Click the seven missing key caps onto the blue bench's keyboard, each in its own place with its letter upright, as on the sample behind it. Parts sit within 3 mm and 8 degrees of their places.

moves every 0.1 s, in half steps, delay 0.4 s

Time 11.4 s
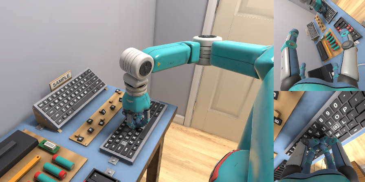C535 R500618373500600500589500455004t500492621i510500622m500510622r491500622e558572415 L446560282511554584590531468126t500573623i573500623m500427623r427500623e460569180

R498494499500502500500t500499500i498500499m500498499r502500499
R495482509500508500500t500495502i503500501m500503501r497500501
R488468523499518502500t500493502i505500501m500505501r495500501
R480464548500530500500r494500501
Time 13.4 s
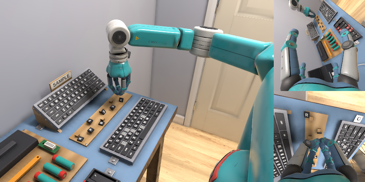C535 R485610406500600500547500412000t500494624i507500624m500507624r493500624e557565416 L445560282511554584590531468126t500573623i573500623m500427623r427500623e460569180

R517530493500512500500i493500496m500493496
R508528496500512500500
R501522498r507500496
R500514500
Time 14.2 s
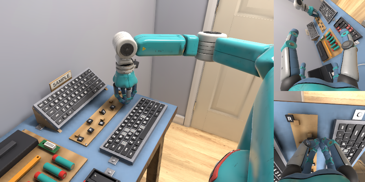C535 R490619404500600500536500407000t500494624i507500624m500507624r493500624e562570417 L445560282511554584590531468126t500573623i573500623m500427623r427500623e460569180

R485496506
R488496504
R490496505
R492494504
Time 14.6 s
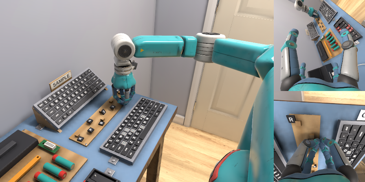C535 R488620405501600500536500407000t500493623i507500624m500507624r493500624e559570416 L445560282511554584590531468126t500573623i573500623m500427623r427500623e460569180

R497484501i494500497
R502474501499496502500r506500497
R499468502499472502500
R496470507500444500500
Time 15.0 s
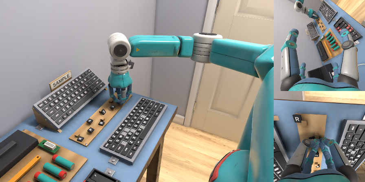C535 R486620407501600500536500407000t500493623i507500624m500507624r493500624e557569415 L445560282511554584590531468126t500573623i573500623m500427623r427500623e460569180

R492474510502432501500t500504498m500494497
R492478510501430503500
R492484510500430500500
R493488508500436500500
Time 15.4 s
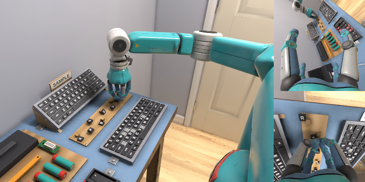C535 R485615407500600500549500413000t500493623i507500624m500507624r493500624e556566416 L446560282511554584590531468126t500573623i573500623m500427623r427500623e460569180

R494492504500460500500
R499496502500486500500
hold
hold
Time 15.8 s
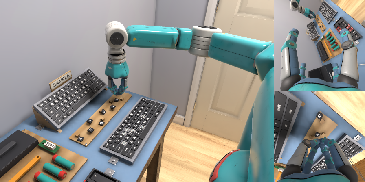C535 R483611409500600500586500449000t500493623i507500624m500507624r493500624e555563415 L446560282511554584590531468126t500573623i573500623m500427623r427500623e460569180

hold
R501510498500504500500
R499524497500506500500
R499530497500508500500
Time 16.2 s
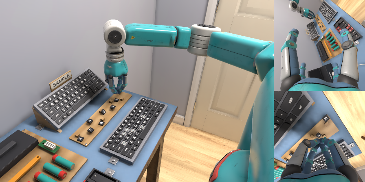C535 R482611410500600500592500460000t500493623i507500624m500507624r493500624e554563415 L445560282511554584590531468126t500573623i573500623m500427623r427500623e460569180

R500530500500508500500
R500524500t500503498r505500497
R500516500i495500497
R498506506
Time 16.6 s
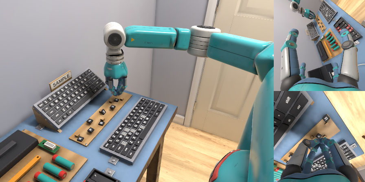C535 R482614410500600500590500457000t500493623i507500624m500507624r493500624e554565415 L445560282511554584590531468126t500573623i573500623m500427623r427500623e460569180

R496504513i495500497
R492504516m500495497
R492504516r505500497
R492502516m500495497
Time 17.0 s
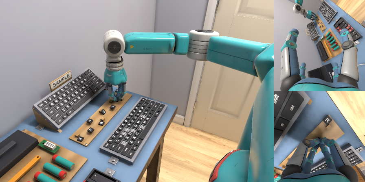C535 R482619410500600500589500455000t500493623i507500624m500507624r493500624e554567414 L446560282511554584590531468126t500573623i573500623m500427623r427500623e460569180

R492502516
R496496511t500503498
R501486503500498500500i495500497m500496497
R503468497499486502500t500500498i499500498m500499498r501500498
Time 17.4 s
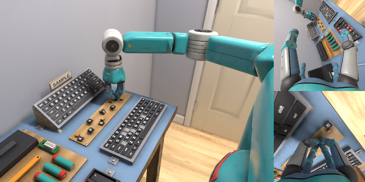C535 R480619413500600500589500455000t500493623i508500623m500507623r493500623e552567414 L446560282511553584590531468126t500573623i573500623m500427623r427500623e460569180

R507456492501472503500t500493500i506500500m500506500r494500500
R508462490502466501500t500489500i510500500m500511500r489500500
R506474489500468500500t500491501
R504486495500480500500m500506501r494500501
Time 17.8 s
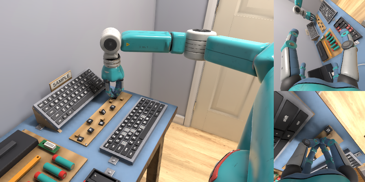C535 R479618415501600500590499456001t500493623i508500623m500507623r492500623e552565414 L445560282511554584590531468126t500573623i573500623m500427623r427500623e460569180

Rt500499501
Rt500501500i500500501r500500501
Ri499500500m500499500r501500500
hold
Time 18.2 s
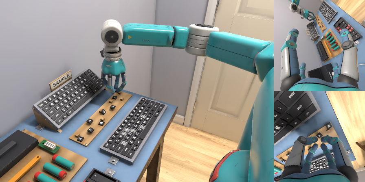C535 R480611413500600500598500478020t500483623i516500623m500516623r483500623e553562415 L445560282511553584590531468126t500573623i573500623m500427623r427500623e460569180

hold
R500516500500506500500r501500500
R499536502500512500500t500501500
R499540502500510500500i499500500m500499500r501500500
R499532502500508500500
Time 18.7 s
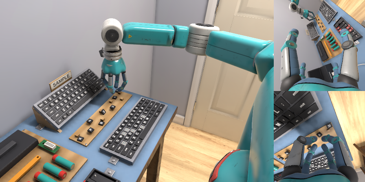C535 R480611413500600500598500479020t500483623i517500623m500517623r483500624e553562415 L445560282511554584590531468126t500573623i573500623m500427623r427500623e460569180

R502522501
R503512499
hold
hold
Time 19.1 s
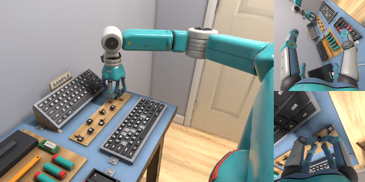C535 R480619414500600500596500472019t500484623i516500623m500516623r484500624e552566414 L445560282511554584590531468126t500573623i573500623m500427623r427500623e460569180

Rt500503500i496500500m500497500r503500500
Rt500504500i495500500m500496500r504500500
Rt500504500i495500500
Rt500501500i499500500m500499500r501500500
Rt500503498i494500497m500495497r505500497
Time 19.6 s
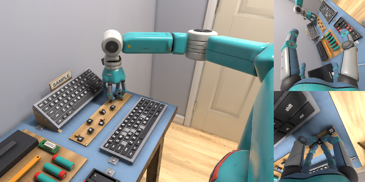C535 R480620414500600500596500471016t500485623i515500623m500514623r487500623e552566414 L446560282511554584590531468126t500573623i573500623m500427623r427500623e460569180

Rt500505497i491500495m500492495r508500495
hold
R503498499m500494497r506500497
R502498501m500495498r506500497
R502496501t500502499
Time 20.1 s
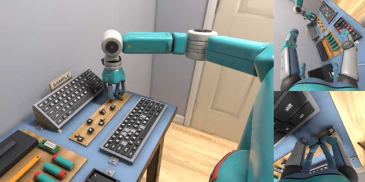C535 R480620414500600501596500471010t500488622i512500623m500511622r489500622e552566414 L446560282511554584590531468126t500573623i573500623m500427623r427500623e460569180

R503492499
R503484499
R500476500
R500476500i494500497
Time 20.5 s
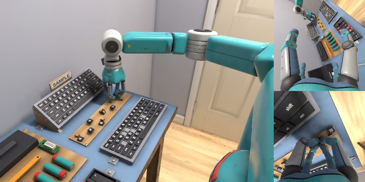C535 R480620414500600500596500472005t500491621i510500622m500508621r490500621e552566414 L445560282511554584590531468126t500573623i573500623m500427623r427500623e460569180

R503478499
R503484499
hold
hold
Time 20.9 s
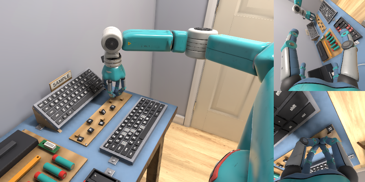C535 R480617414500600500596500472005t500491621i510500622m500508621r490500621e552565414 L445560282511553584590531468126t500573623i573500623m500427623r427500623e460569180

hold
R506496481500502500500t500503499i493500497m500494497r507500497
R509492459500504500500i492500496r508500496
R514490437500506500500
R519490422500506500500t500503498
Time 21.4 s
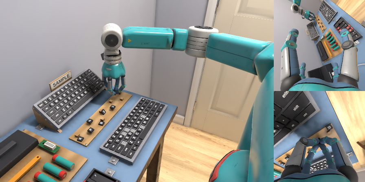C535 R480615414500600500596500471005t500491621i510500622m500508621r490500621e552564414 L445560282511554584590531468126t500573623i573500623m500427623r427500623e460569180

R521492410500508500500
R522494402498508499500e494520494
R523494400498508499500
R523496400501508498500
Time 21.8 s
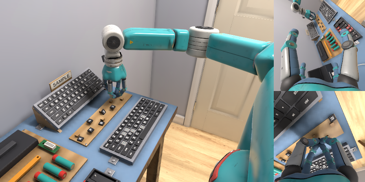C535 R482614404500600500595500468004t500491621i510500622m500508621r491500622e554565415 L445560282511554584590531468126t500573623i573500623m500427623r427500623e460569180

R523498400501508498500
R522500402500508500500
R520502414500508500500e472500482
R518504428500506500500e473492485
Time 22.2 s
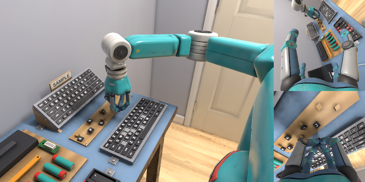C535 R486613383500600500593500463004t500491621i510500622m500508621r491500622e551568413 L445560282511554584590531468126t500573623i573500623m500427623r427500623e460569180

R514502446498506499500e479498487
R510502463
R506500483500502500500
hold
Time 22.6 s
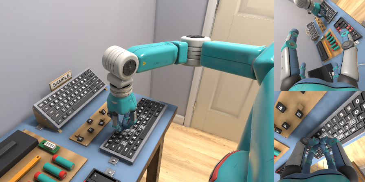C535 R490614365500600501591500458004t500491621i510500622m500508621r491500622e546569409 L445560282511554584590531468126t500573623i573500623m500427623r427500623e460569180

hold
hold
hold
R498504499
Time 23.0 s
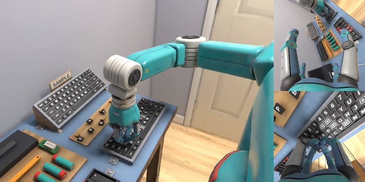C535 R492614356500600500589500455004t500491621i510500622m500508621r491500622e543569407 L445560282511554584590531468126t500573623i573500623m500427623r427500623e460569180

R498508499
R501510498
R501510498
R501510498
R500510500
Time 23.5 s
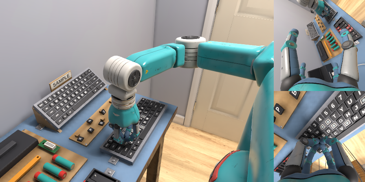C535 R492616356500600500589500455004t500491621i510500622m500508621r491500622e543570407 L445560282511554584590531468126t500573623i573500623m500427623r427500623e460569180

hold
hold
hold
R500500500t500502499i493500497m500495497r507500497
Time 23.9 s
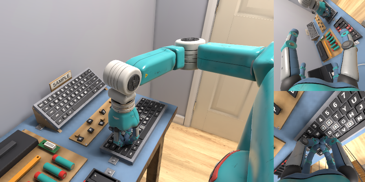C535 R492618356500600500589500455004t500491621i510500622m500508621r491500622e543571407 L446560282511554584590531468126t500573623i573500623m500427623r427500623e460569180

R498494499t500499500i498500499m500499499r502500499
R489482501500494500500t500496502i503500501m500504502r497500501
R478468503500488500500t500495502i505500501m500506502r495500501
R456466505500482500500m500506502
R435470506499478502500t500503501i497500501m500497501r502500501
R417478508499476502500i496500500m500496500
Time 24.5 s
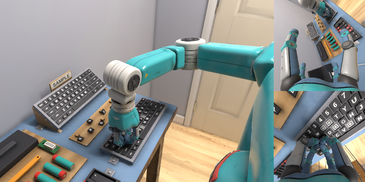C535 R492618356500600500589500455005t500491621i510500622m500508621r491500622e543571407 L446560282511554584590531468126t500573623i573500623m500427623r427500623e460569180

R408486510500474500500t500505500i495500500m500495500r504500500
R415492508500474500500t500506500i494500500m500494500r505500500
R429496506499476502500t500506500m500495500r505500500
R448500506499482502500t500506500i494500500m500494500r505500500
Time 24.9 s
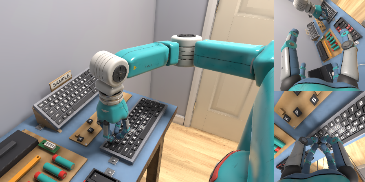C535 R480611357500600500595500469011t500488623i512500623m500512624r488500623e534565401 L446560282511554584590531468126t500573623i573500623m500427623r427500623e460569180

R465500503501486503500t500503498i496500498m500496498r503500498
R483500501t500507496i491500495m500491495r509500495
Ri490500495m500490495r509500496
R502498501500500500500t500507497m500491496
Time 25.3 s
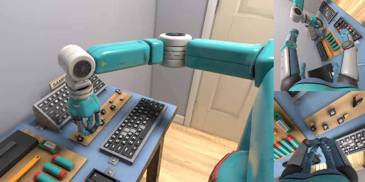C535 R463610359501600500599499487002t500493625i508500624m500508624r491500624e526562392 L445560282511554584590531468126t500573623i573500623m500427623r427500623e460569180

Ri491500496
R503496499
hold
Rr508500496
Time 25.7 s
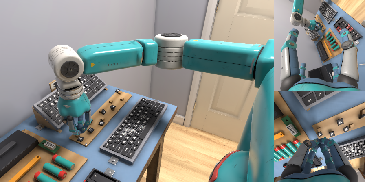C535 R459611360500600500600500492000t500494624i507500624m500506624r492500624e524562391 L445560282511554584590531468126t500573623i573500623m500427623r427500623e460569180

hold
R502500501i492500496
R500510500
R497522501t500506497r507500496
R497528501
R498528499500502500500
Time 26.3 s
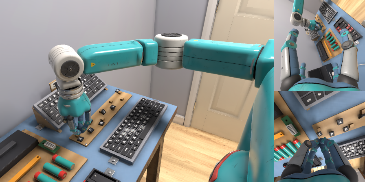C535 R459611360500600500600500492000t500494625i507500625m500506625r492500624e524562391 L445560282511554584590531468126t500573623i573500623m500427623r427500623e460569180

R501524498t500506496m500492495
R503518499
R501508496
R499504491t500505497i493500496m500492496
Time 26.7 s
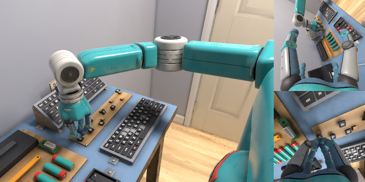C535 R458616360500600500600500491000t500494625i508500625m500506625r492500624e524565390 L445560282511554584590531468126t500573623i573500623m500427623r427500623e460569180

R498504487
R497502489m500493496
R500496494t500507496i491500495m500490495r509500495
R501486496500502500500t500509495i488500493m500488493r511500493
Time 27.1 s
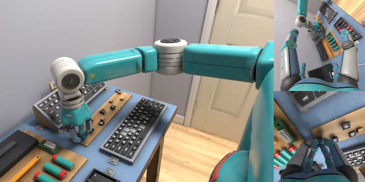C535 R458619360500600501600500491000t500494624i507500624m500506624r492500624e524566390 L446560282511553584590531468126t500573623i573500623m500427623r427500623e460569180

R503468499500514500500t500504497i493500496m500493496r507500496
R506456502500528500500t500496499i502500498m500503498r498500498
R508462503500534500500t500491499i508500499m500509499r492500499
R506474502500532500500t500491500i508500500m500509500r492500500
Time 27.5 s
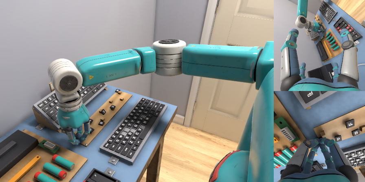C535 R458619358500600501600500491000t500494624i507500624m500506624r493500624e523565388 L445560282511554584590531468126t500573623i573500623m500427623r427500623e460569180

R504486501500520500500r494500501
hold
Ri501500500m500501500
hold
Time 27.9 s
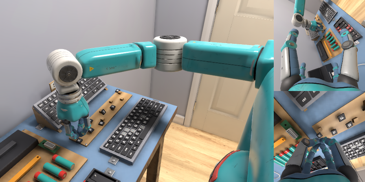C535 R459612358500600500596500471009t500488623i511500623m500511623r489500622e524562390 L446560282511554584590531468126t500573623i573500623m500427623r427500623e460569180

Rt500501500
hold
hold
R497518501
R495536503
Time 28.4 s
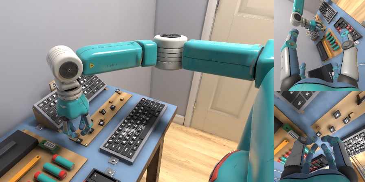C535 R459611358500600500594500465018t500484623i515500623m500515623r485500623e524562390 L445560282511554584590531468126t500573623i573500623m500427623r427500623e460569180

R497540503
R498532499
R503522499
R503510499
R502502501
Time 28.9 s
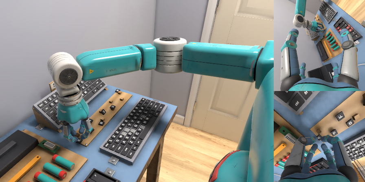C535 R458616359500600500594500465017t500485623i515500623m500515623r485500623e524564389 L445560282511554584590531468126t500573623i573500623m500427623r427500623e460569180

Rt500504500i496500500m500496500r504500500
Rt500505500i495500500m500495500r505500500
Rt500505500i495500500m500495500r506500500
Rt500501499i499500499m500499499r502500499
